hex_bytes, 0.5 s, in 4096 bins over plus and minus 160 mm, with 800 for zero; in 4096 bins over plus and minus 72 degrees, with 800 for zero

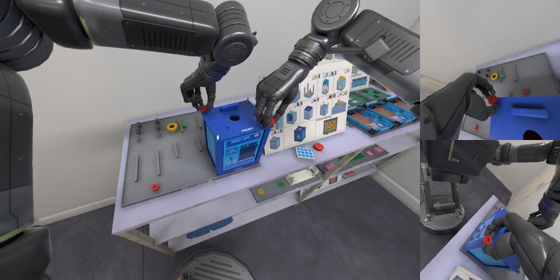R 160 249 308, 2 100 1, -90 2 -44, 20, tips 15 29 125, 24 63 126, 7 64 125, -10 40 66, -22 39 60. L -29 253 381, 2 100 0, 73 -1 -69, 20, tips 15 -28 124, 24 -64 125, 6 -62 126, -10 -40 65, -21 -39 59. Base. Head 12 38. Camera 472, -2 73 69, 100 3 0

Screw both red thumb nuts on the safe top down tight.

80C8047FE7FF7F9C7EFD181A9397827E87747BA7F57897BE8017FF7BB8138017B97FF8027FA8007F8C88FFF82D64D75C7DB8C17B67F28B67988027FA7BE8097F47BD800800800800800
